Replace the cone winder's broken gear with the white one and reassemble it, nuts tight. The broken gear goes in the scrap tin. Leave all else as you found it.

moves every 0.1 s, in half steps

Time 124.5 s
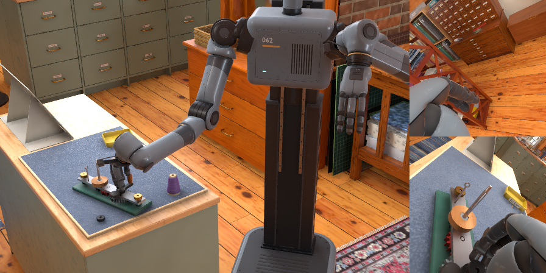C527 R419754663500600499466501594020t516529623i525566624m506565624r487541563e494711706 L587665590501600501529499596096t517513622i529394623m506393625r482393621e667663650

Rt502512497i500495499m500495499r500500497
R500500506500474500500i500494499r500500497
R500500504500428500500t502512497
R502500504498394500500r500500497e505534588
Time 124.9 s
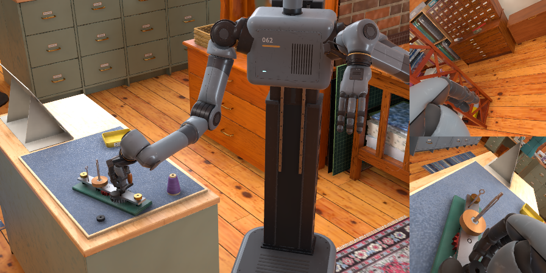C527 R419754663500600499435501576019t517529623i525565624m506565624r487541560e496714712 L588665590501600501529499596096t517513622i529394623m506393625r482393621e667663650

R502500504498384500500i500496499r500501497
R500500506500382500500
R500502504500382500500e480506604
R500500504498382500500t500512496r500501499
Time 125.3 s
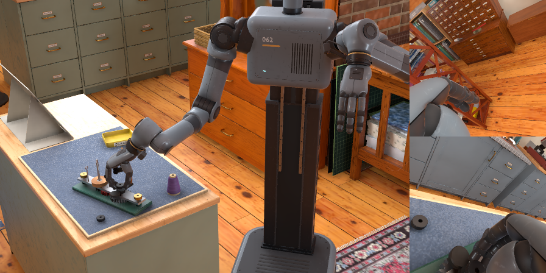C527 R420754663500600500400500509019t518529623i525565624m506564624r487541557e496720738 L588665591501600501529499596096t517513622i529394623m506393625r482393621e667663650

R500500506498382500500
R500500504498408502500
R500500504496454500500
Rt499506499i500497499m500498499
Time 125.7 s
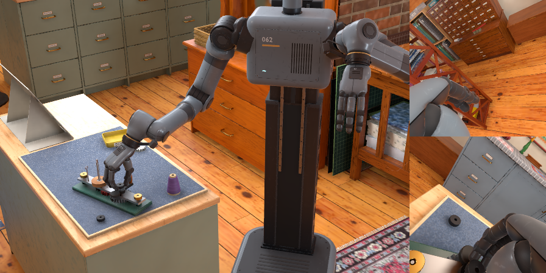C527 R420753663500600499415499448019t518530623i525566624m506564624r486542557e490716755 L587665591501600501529499596096t517513622i529394623m506393625r482393621e667663650

Rt500500501i500499500m500499500
R500500502500526500500t500499500i500501500m500501500e499508460
R500500502500574500500t500499500i500502500m500502500
R500502502500606500500t500499499i500503500m500503500
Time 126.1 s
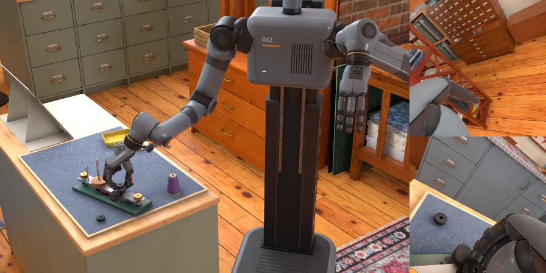C527 R419753664500600499404500472023t518527624i525567625m506565624r486542557e493718749 L587665591501600501529499596096t517513622i529394623m506393625r482393621e667663650

R502502498500614500500i500502500e517508366
R504500496502616500500i500501500
R502500498502616500500
R502500500502616500500
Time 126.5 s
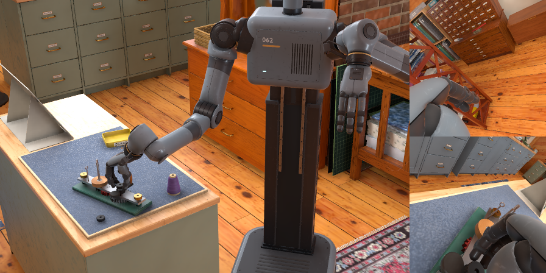C527 R419754663500600498417501556026t517525623i525569625m506568624r486542557e498718724 L588665590501600501529499596096t517513622i529394623m506393625r482393621e667663650

R502500502502616500500t501501500
R504498502502590500500
R504498502502542500500t501502500
Rt500501500
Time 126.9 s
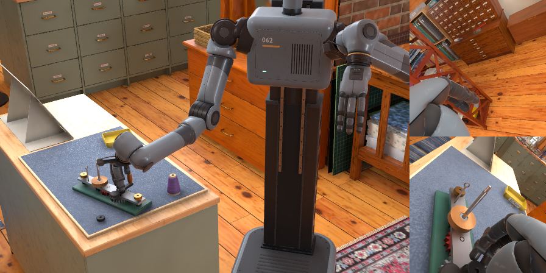C527 R419754663500600499466501594025t518526623i525569625m506568624r486542557e495711706 L587665590501600501529499596096t517513622i529394623m506393625r482393621e667663650

R502500504
hold
Rt499499500i500495500m500496500r500498510
Rt499503500i500498500m500499500
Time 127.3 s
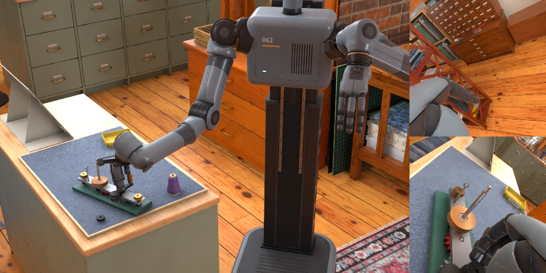C527 R419754663500600499466501594024t518526623i525567625m506566624r487541561e495711705 L587665591501600501529499596096t517513622i529394623m506393625r482393621e667663650

Rt500508499i500497499m500497499r500499506
Rt501513497i500495498m500495498r500501498
R502500504500474500500t501511498i500496499m500496499r500500497
R500500504500428500500t500511497i500496499m500496499r500500497e502524554
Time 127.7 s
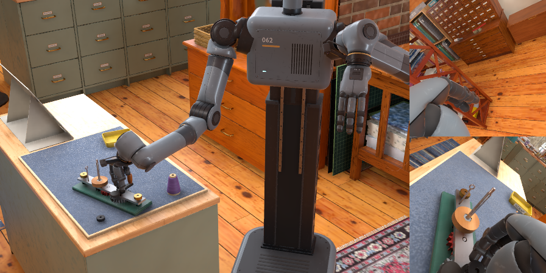C527 R419754663500600499458501591020t518529623i525565624m506565624r487541563e495712707 L587665590501600501529499596096t517513622i529394623m506393625r482393621e667663650

R500498504498396500500i500496499r500500497
R500500504498384500500m500496498e494528605
R500500504500382502500t500512497i500495499m500495498r500500497
R502500504500382502500r500501497e475504608
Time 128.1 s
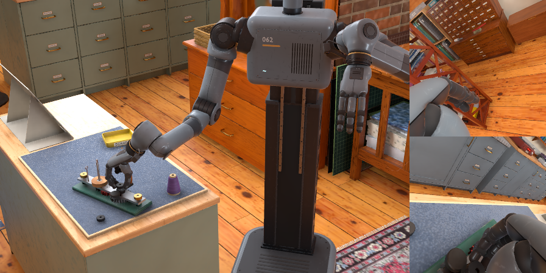C527 R420754663499600500402499519019t517529623i525565624m506564624r487541559e496719732 L588665591501600501529499596096t517513622i529394623m506393625r482393621e667663650

R500500504498384500500
R500500506498384498500
R500500506498410500500r500501499e451474564
R500500504498456500500
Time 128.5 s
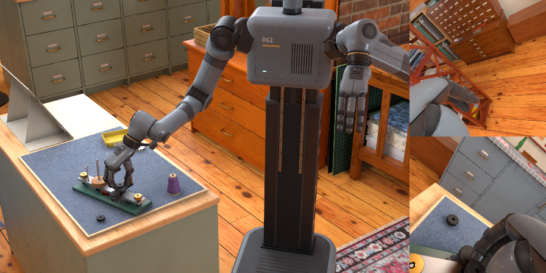C527 R420753663499600500414499449019t518529623i525565624m506564624r487542557e489716755 L587665591501600501529499596096t517513622i529394623m506393625r482393621e667663650

Rt500505498i500497499m500497499
Rt499500500i500499500m500499500r500499501
R500500502498526500500t500499500i500501500m500501500
R500500502498574500500t500499500i500502500m500502500
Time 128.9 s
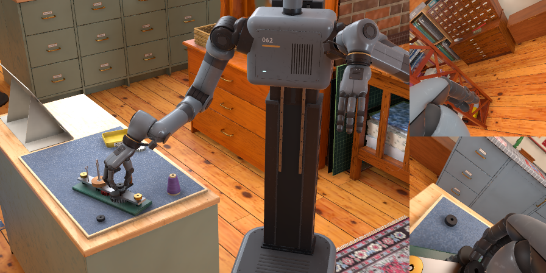C527 R419753663500600499408499461022t517527623i525566624m506565624r487542558e490716755 L587665591501600501529499596096t517513622i529394623m506393625r482393621e667663650

R500502502500606500500t500499500i500502500m500502500
R502500498500616500500e519508362
R502500498502616500500
R500500500502616500500
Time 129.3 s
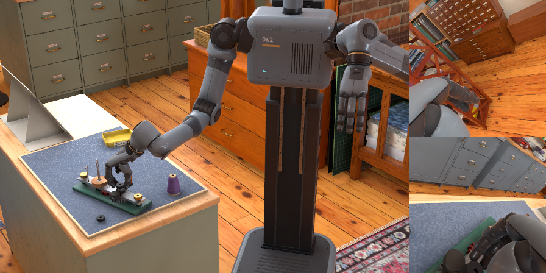C527 R419754663500600498411501546025t517525624i525568624m506567624r487541558e496719731 L587665590501600501529499596096t517513622i529394623m506393625r482393621e667663650

R502500500502616500500t500501500i500496500m500497500r500499509
R502498502502618500500t500505499i500499500m500499500r500499508
R502498502502590500500t500510498i500498499m500497499r500500505
R504500500502542500500t501515497i500496499m500496499r500500497
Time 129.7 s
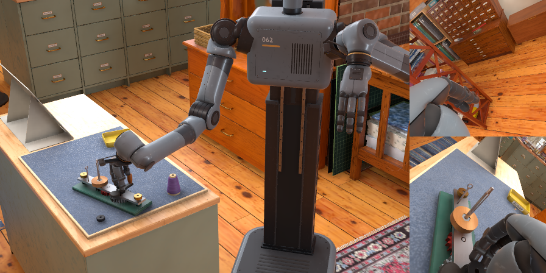C527 R419754663500600498464501593021t516528623i525566624m506565624r487541565e495712707 L587665590501600501529499596096t517513622i529394623m506393625r482393621e667663650

R502500504m500495498r500500497
Rt502511497i500495499r500500497
R500500506500474500500i500494499m500494498r500500497e491502509
R500500504500428500500
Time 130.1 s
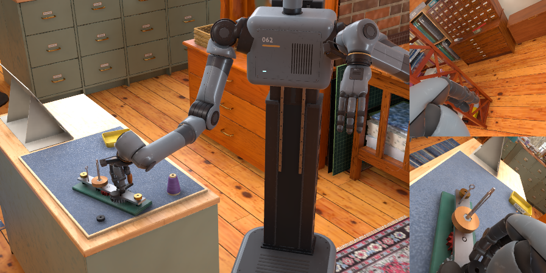C527 R419754663500600499452501587019t517529623i525565624m506564624r487541561e494712708 L587665590501600501529499596096t517513622i529394623m506393625r482393621e667663650

R500500504500396502500t501511497r500500497
R502500504498384502500
R500500504498382500500e488518607
R500500504500382500500r500501498
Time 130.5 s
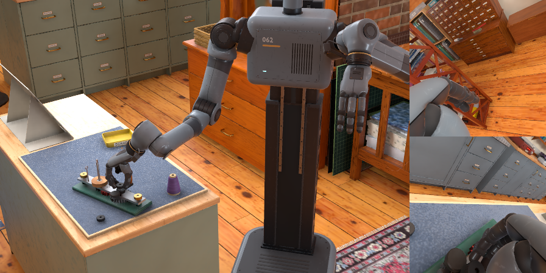C527 R419753663500600499402500520019t517529623i525565624m506564624r487541558e497720732 L588665591501600501529499596096t517513622i529394623m506393625r482393621e667663650

R500500504500382500500
R500500504498382500500e453478592
R502500504498408500500t500512497m500497499r500502499
R500500504498454500500
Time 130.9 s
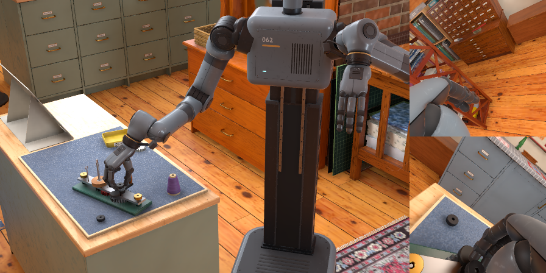C527 R420753663499600500414499449019t518529623i525565625m506564624r486542556e490716755 L587665591501600501529499596096t517513622i529394623m506393625r482393621e667663650

R500500504t500505499i500497499m500498499r500501500
Rt500499500i500499500m500499500r500499501
R500500502500528500500i500501500m500501500
R500502502500574500500t500498500i500501500m500501500
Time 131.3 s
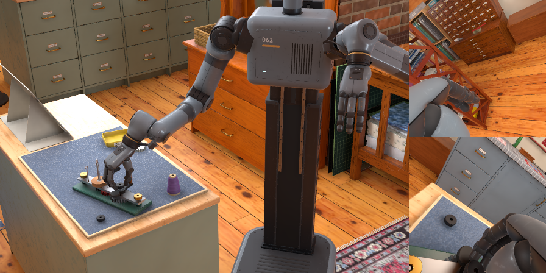C527 R419753663500600499407500462022t518527623i525566625m506565624r487542557e491717754 L587665591501600501529499596096t517513622i529394623m506393625r482393621e667663650

R500502502500606500500t500499500i500502500m500502500
R502500498500614500500t500499500m500502500e518508368
R504500496500616502500
R502500498502616502500
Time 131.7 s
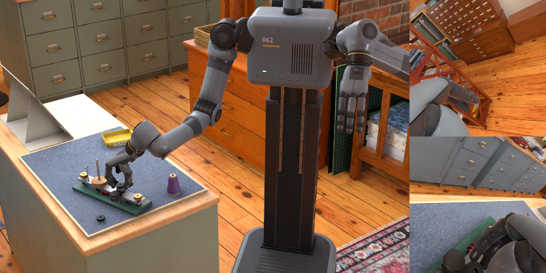C527 R419754664500600498407500536026t517525624i525568625m506567624r487542557e497720731 L588665590501600501529499596096t517513622i529394623m506393625r482393621e667663650

R500500500502616500500t499501500i500499500r500498510
R502500502500616500500t500506499i500497499m500499500r500498509
R504498502502588500500t500510498i500495499m500496499r500499505
R504498502502542500500t501514497i500494499m500495499r500500497
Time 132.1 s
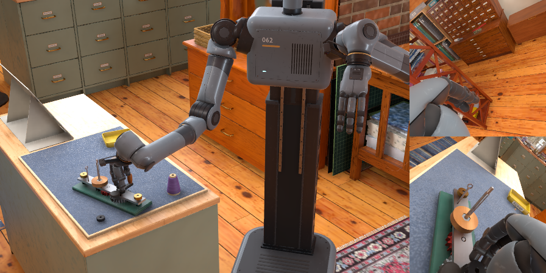C527 R419754663500600499464501593021t516528623i525566624m506565624r487540565e495712707 L587665590501600501529499596096t517513622i529394623m506393625r482393621e667663650

Rr500500497
Rt502512497i500494498m500495498r500500497
R500500504500474500500r500500497e491500509
R500500504500428500500
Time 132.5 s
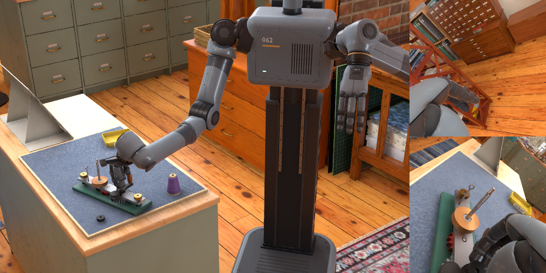C527 R419754663500600499452501588019t516529623i525565624m506564623r487540560e495712708 L587665590501600501529499596096t517513622i529394623m506393625r482393621e667663650

R502498504500394500500t502512497i500495499m500496499r500500497
R502500504500384500500r500501498
R500500504498382500500e490518605
R500500504498382500500
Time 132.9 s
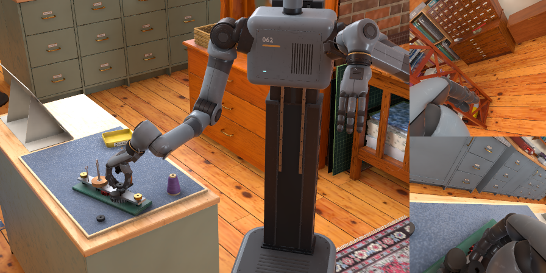C527 R419754663500600499405500531019t518529623i525565624m506564624r487541558e497720732 L588665591501600501529499596096t517513622i529394623m506393625r482393621e667663650

R500500504498382500500t500512497r500501499
R500500504498382500500e451478592
R500500504498408500500
R500500504498456500500r500501499
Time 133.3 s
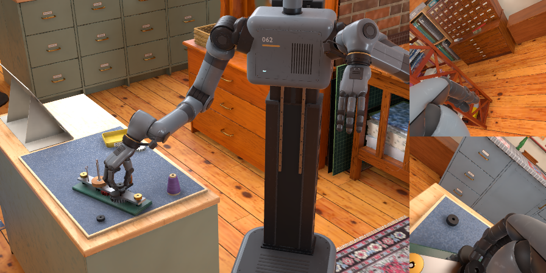C527 R420753663500600500414499449019t518529623i525565624m506564624r487542557e490716754 L587665591501600501529499596096t517513622i529394623m506393625r482393621e667663650

R500500504t500506498i500497499m500498499
Rt500499500i500499500m500499500r500500501
R500500502500528500500i500501500m500501500r500499501
R500500502500574500500t500498500i500502500m500502500
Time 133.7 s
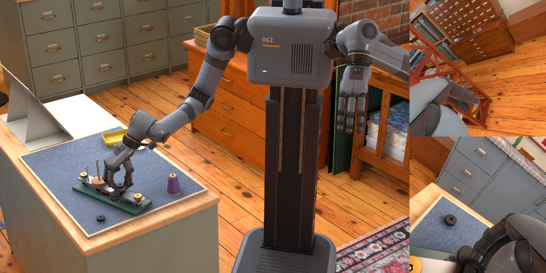C527 R419753663500600499407500462022t518527623i525566624m506565624r487542557e491717754 L587665591501600501529499596096t517513622i529394623m506393625r482393621e667663650

R500502502500604500500t500499500i500502500m500502500
R502500498500614500500m500502500e518508368
R504500496500616500500e491490368
R502500498502616502500e476472372
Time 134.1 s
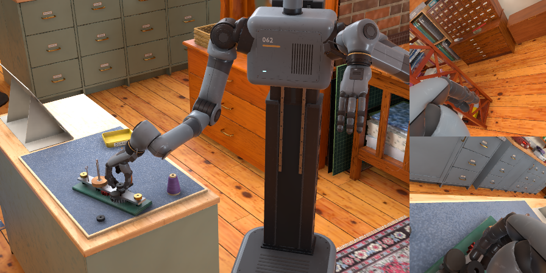C527 R419754663500600498411501545025t518526623i525568624m506567624r487541558e496719731 L588665590501600501529499596096t517513622i529394623m506393625r482393621e667663650

R500500502502618502500
R500498504502618500500t500499500m500501500r500500502
R504498502502590500500
R504500500502542500500t500501500
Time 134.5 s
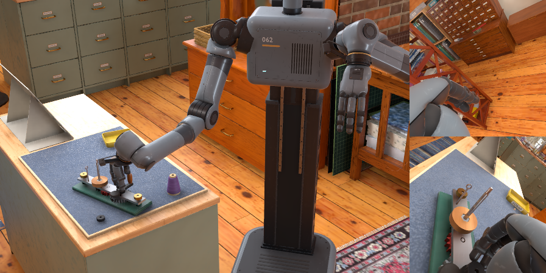C527 R419754663499600499465501594026t517525624i525568624m506567624r487541559e493712708 L587665590501600501529499596096t517513622i529394623m506393625r482393621e667663650

R502500502r500499502
Rm500501500r500499504
Rt499500500i500501500r500499505
hold
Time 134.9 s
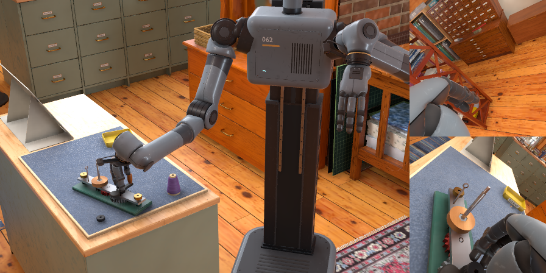C527 R419754664500600499466501594027t517525624i525568624m506568624r487540564e493711707 L587665591501600501529499596096t517513622i529394623m506393625r482393621e667663650

Ri500498500m500498501r500500504
Ri500496500m500496501
hold
Rt500506499i500499500m500499499
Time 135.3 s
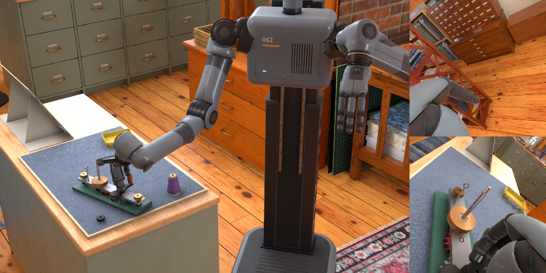C527 R419754663500600499466501594024t517525624i525565625m506565625r487540567e493711707 L587665591501600501529499596096t517513622i529394623m506393625r482393621e667663650

Rt501511498i500498499m500498498r500500498
Rt501515497i500495499m500496498r500500497
R502500504500492500500
R502500504498450500500i500494499m500495499r500500497e496514530
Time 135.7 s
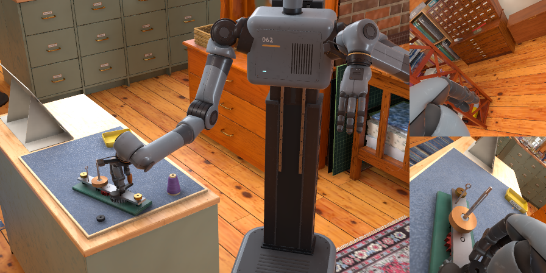C527 R419754663500600499459501591019t516529623i525565625m506565624r487540564e493711707 L587665590501600501529499596096t517513622i529394623m506393625r482393621e667663650

R500500504498408500500t502512497m500495498r500500497
R500500506500388500500t501512497i499493498m500494498
R502500504500382500500r500500497
R500500504498382500500e481510608
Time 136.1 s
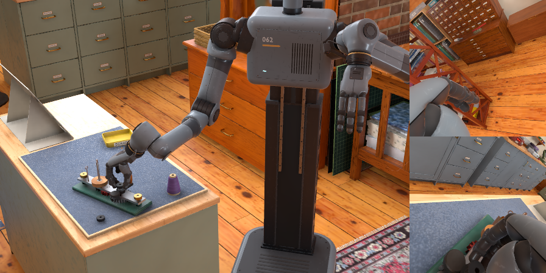C527 R419753663500600499405500530019t517529624i525565624m506564624r487540560e495719730 L588665591501600501529499596096t517513622i529394623m506393625r482393621e667663650

R500500504498384500500
R502500504498384500500t500513496i500495498r500501497
R500500506498392500500e450468580
R500500504498432500500
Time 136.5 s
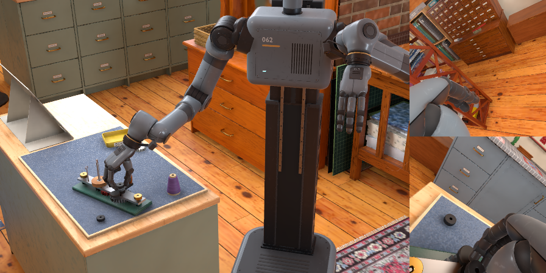C527 R420753663500600500413500451019t517529623i525565624m506564624r487541557e489716755 L587665591501600501529499596096t517513622i529394623m506393625r482393621e667663650

R500500504498476500500t500509498i500495499m500496499
Rt500503500i500498500m500499500r500500501
R500500502498508500500t500499500i500501500m500501500
R500500502498550500500t500499500m500501500
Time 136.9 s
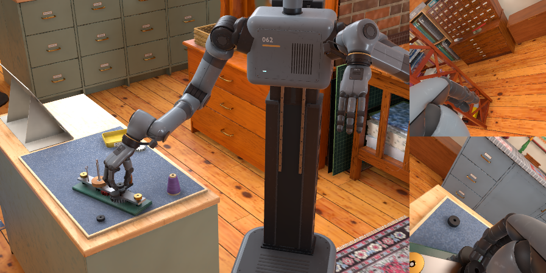C527 R420753663500600499411499454022t517527624i525566624m506565624r487541558e488714757 L587665591501600501529499596096t517513622i529394623m506393625r482393621e667663650

R500502502500594500500t500498500i500502500m500502500
R502502500500612500500i500502500m500503500e524520370
R502500498502616500500m500502500
R502500498502616500500
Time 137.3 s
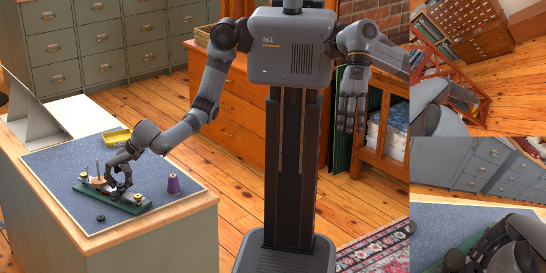C527 R419753663500600498406501535026t517525624i525568624m506568624r487541558e495719736 L588665590501600501529499596096t517513622i529394623m506393625r482393621e667663650

R502500498502616500500t500502499i500498500m500497500r500499509
R502500502502618500500i500496500e479454357
R502498502502608500500m500497500
R502498502502566500500t500504500i500501500m500501500r500500502
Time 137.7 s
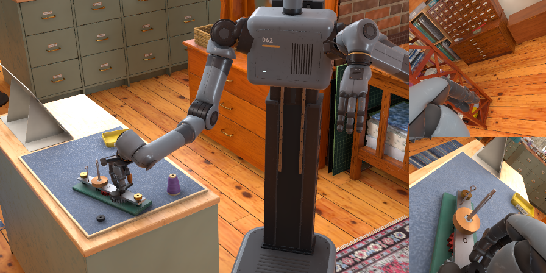C527 R419754663500600498462502592023t517526623i525565624m506565625r487540567e493713710 L587665590501600501529499596096t517513622i529394623m506393625r482393621e667664650

R504498502502522500500t501508498i500500499m500499499r500500498
Rt501513497i500497499m500496498r500500497
R502500504500492500500t501513497m500495498r500500497
R500500504500452500500i500496499r500500497
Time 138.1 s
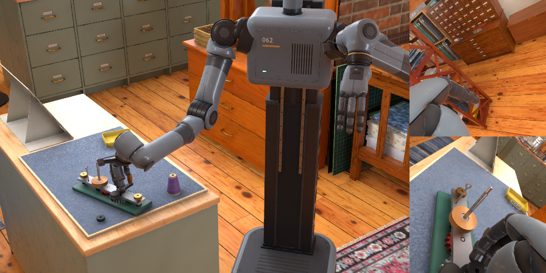C527 R419754663500600499459501591020t517529623i525566624m506565624r487540564e493711708 L588665590501600501529499596096t517513622i529394623m506393625r482393621e667663650

R500500504500408502500m500495498r500500497
R502500506498386502500i500496499r500500497
R502500506498382500500r500500497e492522607
R500502506500384500500r500500497
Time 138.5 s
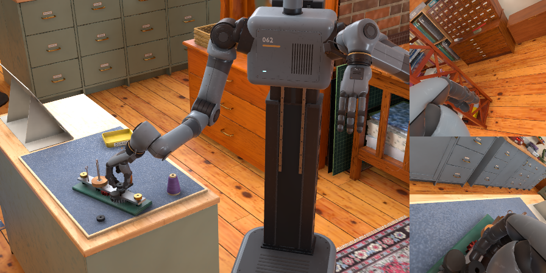C527 R420753663500600499405500531019t518529623i525566624m506565624r487540560e495719730 L588665591501600501529499596096t517513622i529394623m506393625r482393621e667663650

R500502504500382500500
R500500504498382500500m500496499r500501498e458482598
R500500506498390500500
R500500504498430500500
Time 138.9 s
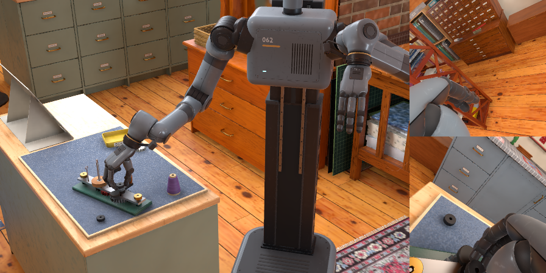C527 R420753663500600500413500452019t518530623i525566624m506565624r487541558e489716754 L587665591501600501529499596096t517513622i529394623m506393625r482393621e667664650

Rt499508498m500496499r500501499
R500500502498496500500t500503500i500499500m500499500r500499500
R500500502498508500500t500499500i500501500m500501500
R498502502500548500500t500499500m500502500r500499501
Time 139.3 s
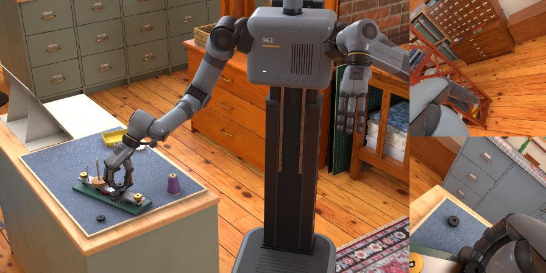C527 R420753663500600499414499450021t518528624i525566624m506565624r487541558e488715757 L587665590501600501529499596096t517513622i529394623m506393625r482393621e667663650

R498502502500592500500t500499500i500502500m500502500
R502502500500614500500m500502500e526518372
R504502498500616500500i500501500
R502500498502616500500t500501499i500499500
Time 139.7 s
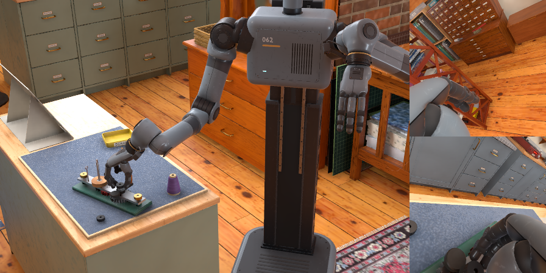C527 R419753664500600498403501525026t517525624i525568624m506567624r487541558e495719736 L587665591501600501529499596096t517513622i529394623m506393625r482393621e667663650

R500500500502616500500m500498500r500500509
R500500500502618500500t499501500i500497501m500497501
R502498502502608500500t500502500i500501500m500501500r500500507
R504498502504566500500t500506499i500499499m500500499r500500501
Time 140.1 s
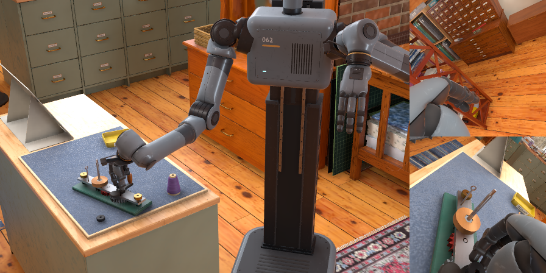C527 R419754663500600498462502592024t517526624i525567625m506566624r487540567e495713709 L587665590501600501529499596096t517513622i529394623m506393625r482393621e667663650

R504500502502522500500t501511498i500498499m500498499r500500497
Rt501514497i500494499m500494498
R502498506500492500500r500500497
R500500506500452500500r500500497e494512531
